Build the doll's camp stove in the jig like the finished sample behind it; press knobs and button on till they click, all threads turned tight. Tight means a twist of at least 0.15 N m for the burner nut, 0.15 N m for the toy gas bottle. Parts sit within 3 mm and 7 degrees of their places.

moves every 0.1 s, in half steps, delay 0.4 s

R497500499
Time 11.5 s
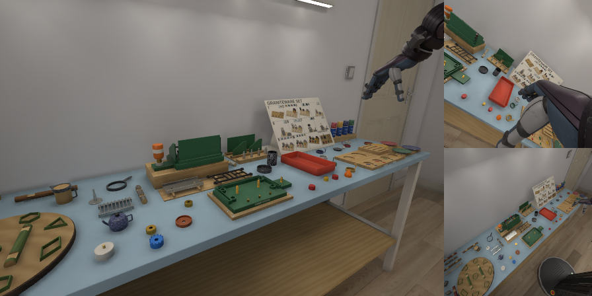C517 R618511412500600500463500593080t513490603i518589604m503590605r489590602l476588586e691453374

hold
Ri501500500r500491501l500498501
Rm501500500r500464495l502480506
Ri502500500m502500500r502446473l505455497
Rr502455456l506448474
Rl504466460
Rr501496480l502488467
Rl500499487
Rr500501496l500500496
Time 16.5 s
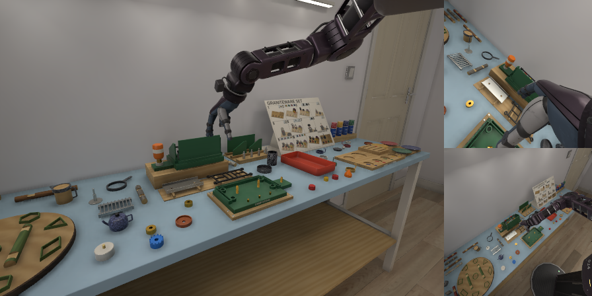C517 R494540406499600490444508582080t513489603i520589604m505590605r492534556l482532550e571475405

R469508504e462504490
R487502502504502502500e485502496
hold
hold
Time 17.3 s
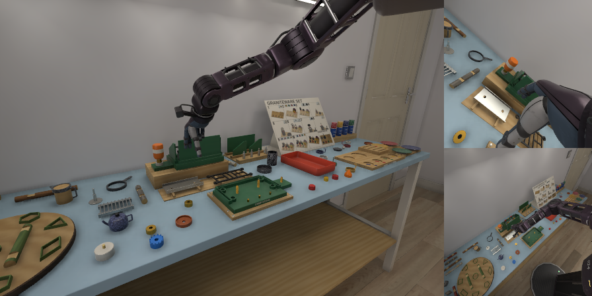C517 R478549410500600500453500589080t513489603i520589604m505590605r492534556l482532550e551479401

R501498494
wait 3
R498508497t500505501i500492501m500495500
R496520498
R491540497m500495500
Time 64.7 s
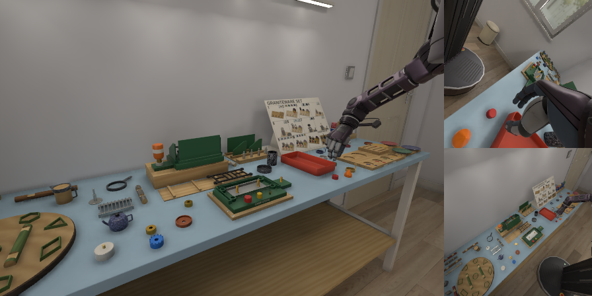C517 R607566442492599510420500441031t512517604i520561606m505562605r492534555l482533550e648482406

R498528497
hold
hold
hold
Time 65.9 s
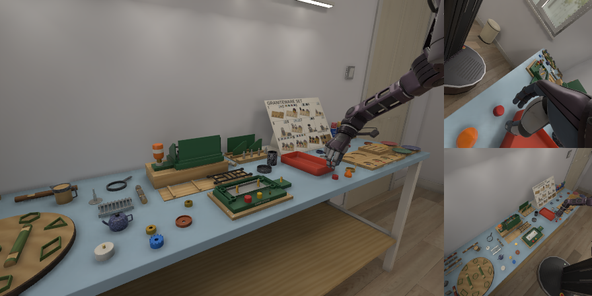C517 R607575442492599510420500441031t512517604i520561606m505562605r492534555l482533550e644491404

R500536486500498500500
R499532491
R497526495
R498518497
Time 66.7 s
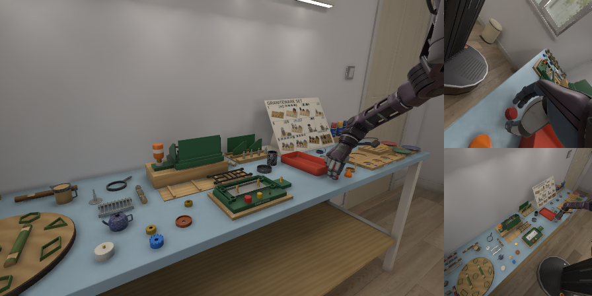C517 R608584439492599510420499440031t512517604i520561606m505562605r492534555l482533550e641498402

hold
Rt500505500i500494500m500495500
Rt500504500i500493500m500495500
Rt500504500i500494500m500495500
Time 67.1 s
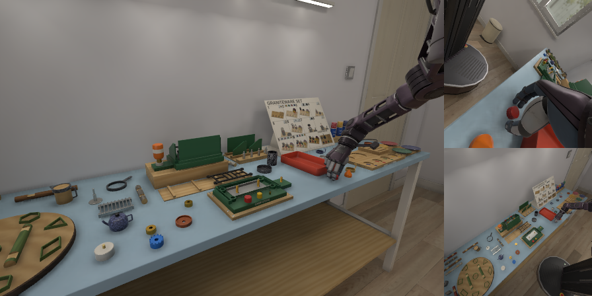C517 R608585439492599510420500440031t512517604i520561606m505562605r492534555l482533550e640499402

Rt500504500i500493500m500495500
Rt500499500i500498499m500495500
Rm500495500
Rm500494500
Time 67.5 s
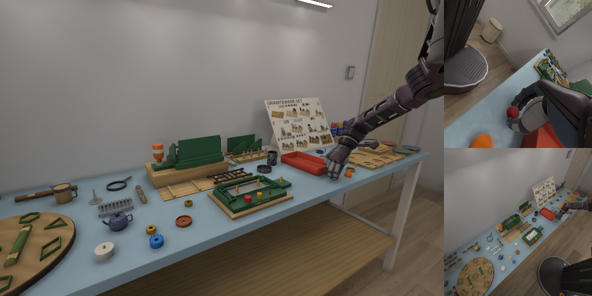C517 R608585439492599510420500440018t513523605i520553606m505554605r492534555l482533550e640499402

Rt501505499i499497499m500499499
Rt501511498i499494499m500499498r500500499l500500499
Rt500509498i499496499r500500497l500500498
Rt500508498i499495499m500498499
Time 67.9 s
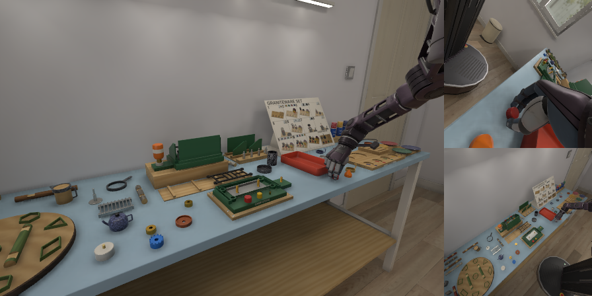C517 R608585439492599510420500440017t512521605i520551605m505550606r492534555l482533550e640499402

Rl500500498
Rt501508498m500497499r500500498l500500498
Rr500500498
Rr500500498l500500498
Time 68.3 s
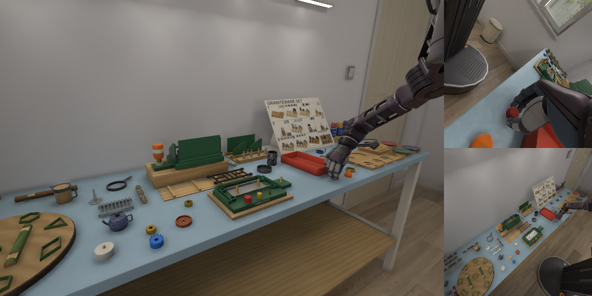C517 R608585439492599510420500440015t512523604i520551606m505550605r492534553l482533548e640499402

Rr500501498l500501498
hold
hold
R499490498
R499478498e514476507
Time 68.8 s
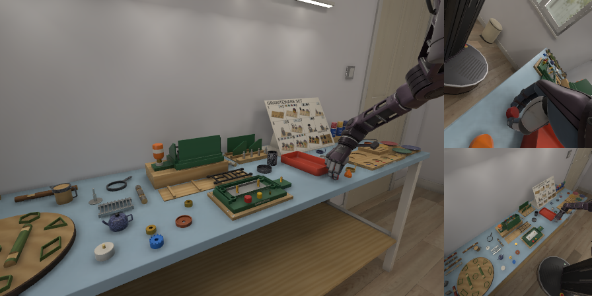C517 R608585439492599510420500440014t512523604i520551606m505550605r492534550l482534545e640499402

R500456500
R499436498502502499500i499494498r500501499
R486426497500506500500
R467430494500510500500
R432450488500518500500
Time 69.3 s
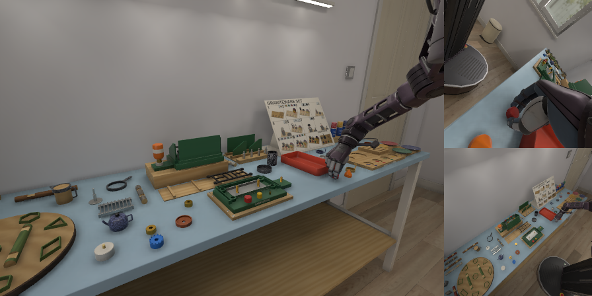C517 R608583439492599510420500440014t512523604i520551606m505550605r492535550l482534544e641497402

R402472484500528500500t502509498i499494498
R381488482498536501500r500500499
R373494480498538501500i499493498m500496499l500501499e470504523
R370496480500540500500t501510498
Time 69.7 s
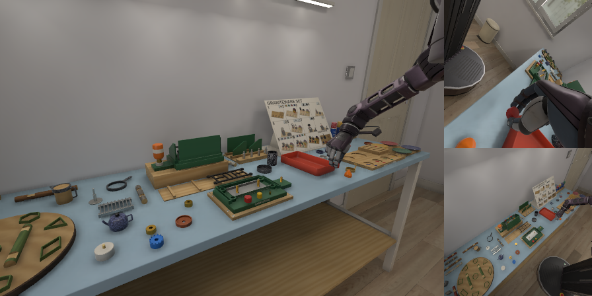C517 R604570438493599511418501443014t512523604i520550606m505550605r492535549l482534544e649483405

R373498477500540500500r500501499
R385498467501538502500l500500499
R400498452499534503500
R411498433499532503500e480552485
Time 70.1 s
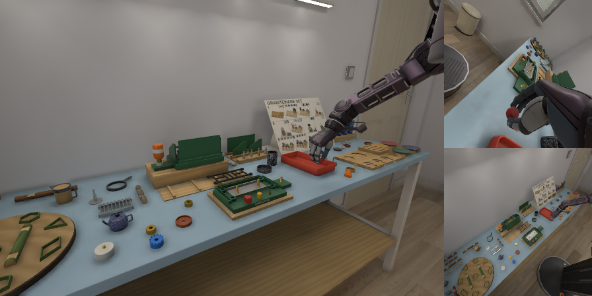C517 R583568435496599511407501463014t512523604i520550606m506549605r492535548l482535544e644482409

R416498419498534501500e488588455
R419504413500538500500e486614430
R419510410502540499500
R420520411503540501500
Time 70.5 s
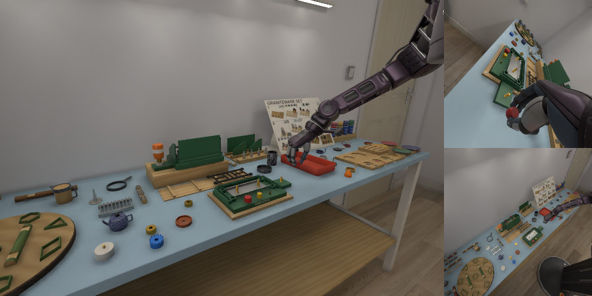C517 R565568430499599512401501483014t512523605i521550606m506549606r492536548l482535543e638485412

R424530416503536501500
R439534432503528501500
R460532455500518500500
R480524475500510500500
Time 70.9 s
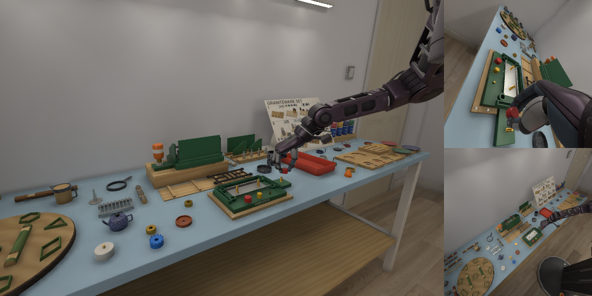C517 R550568414501599511400500505014t512523605i521550606m506549606r492536547l482535543e635504401

Rt503510498
R498504497
hold
hold
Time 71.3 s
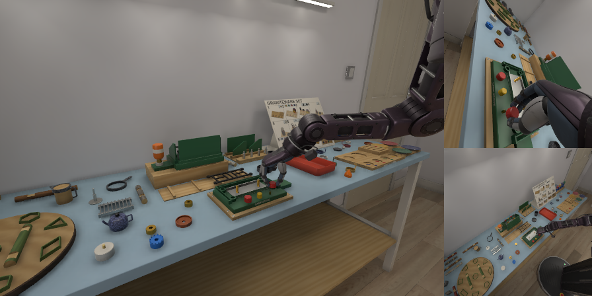C517 R538574401503599512403500525014t512523605i521550606m506549606r492536547l482535543e625521385

hold
hold
hold
hold
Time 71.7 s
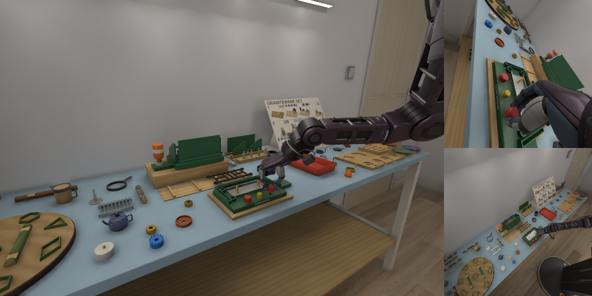C517 R537576400503599511404500527014t513523605i521550606m506549605r492536547l482535543e624522383

R498502501t500510497i498493497m499498498
R499506503
R499510503
R499514503
R498514501498500501500t502508498i499494498m500498500
R498512501t502507499m500499501l501500501
Rt502508499r500499501
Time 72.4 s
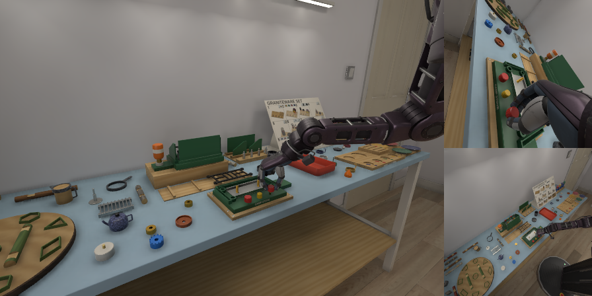C517 R537576400503599512404500526014t512523605i520550605m505549605r492536547l482535543e624522383

Rt502510499m500499500
Rt503512498m500498499r499500500
hold
Rt503511497r500501499l500500499
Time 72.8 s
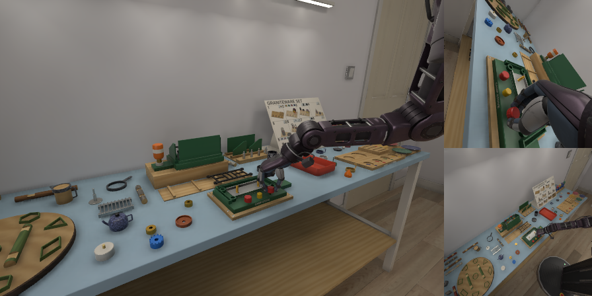C517 R537578401502599511404499526014t512522604i520549605m505549605r492536547l482535543e624522383

R499504498
R499498498
R499492498
R499486498
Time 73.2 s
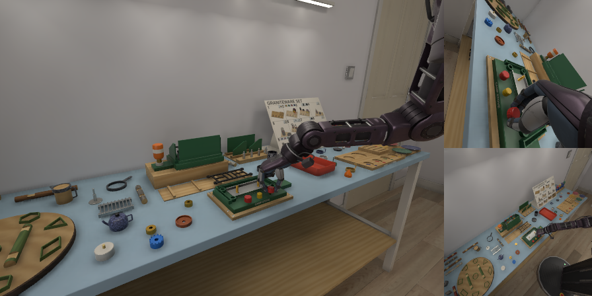C517 R537578401502599511404499526014t512522605i520549605m505549605r491536548l482535544e624522383

R499486498
hold
hold
hold
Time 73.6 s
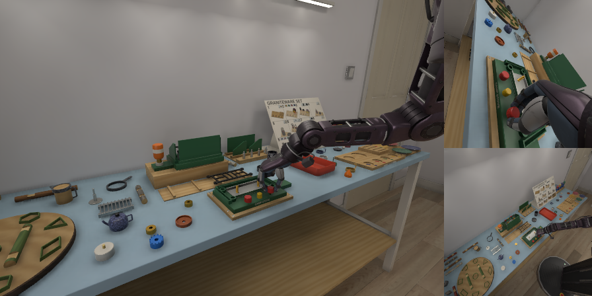C517 R537577401503599511404500526014t513523605i520550605m505549605r492536547l482535543e624522384

hold
hold
Rt501510498i499493498
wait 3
R501504497499500498500
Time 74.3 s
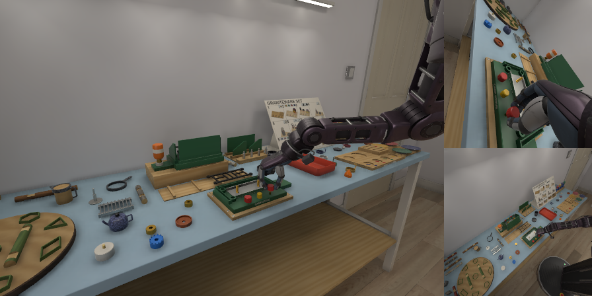C517 R537576401503599511404500526014t513523605i520550605m505549605r492536547l482535543e624522384

R499510496
R499514496499500496500
R501514497
R501510497
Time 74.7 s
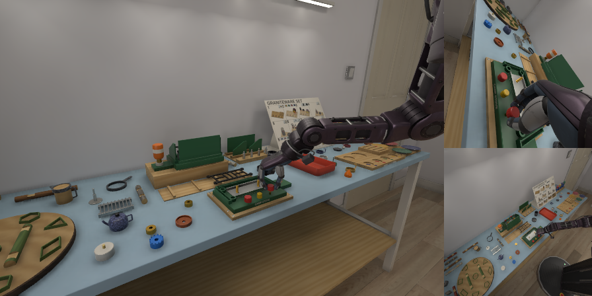C517 R537576401503599511404500526014t512523605i520550606m505549605r492536547l482535543e624522384

R501508497
hold
hold
hold
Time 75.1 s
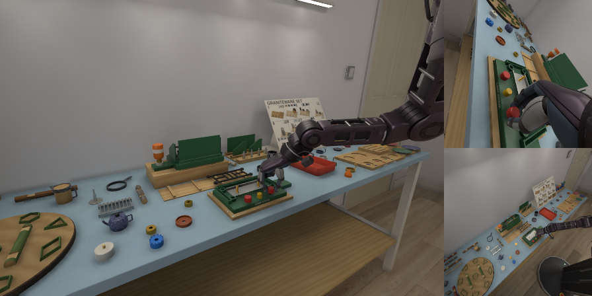C517 R537578401504599510404502526014t512523605i520550605m505549605r492536547l482535543e623522383

R500500500
R502494499
R500488500
R500484500
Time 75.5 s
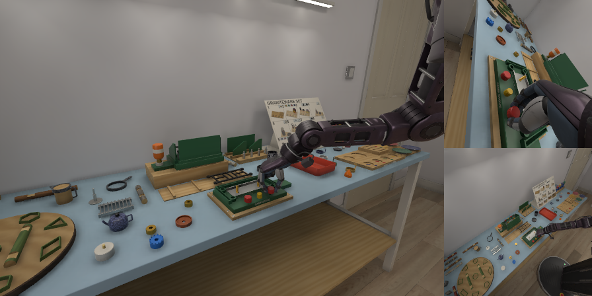C517 R537578400504599510404501526014t512523605i520550605m505549605r492536547l482535543e623522383

R499488498
hold
hold
hold
